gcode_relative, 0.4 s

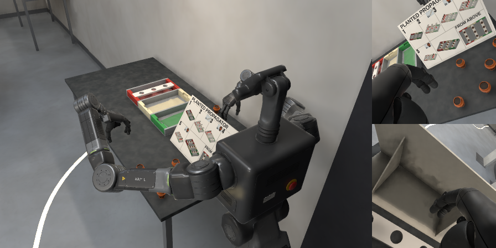R 527 -338 202, 0 0 -100, 4 100 0, 68, tips 15 5 125, 24 88 125, 6 88 125, -10 40 66, -21 39 60. L 523 296 333, -1 0 -100, -20 98 0, 72, tips 15 -3 124, 24 -90 126, 6 -90 125, -10 -40 66, -21 -39 60. Base. Camera -513 628 1157, 68 -44 -59, -54 -84 1

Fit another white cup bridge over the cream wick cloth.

T1 G91 G1 X-2.2 Y1.7 Z-34.8
T2 G91 G1 X0.0 Y0.0 Z0.0 A0.0 B0.0 C0.0 S71.7
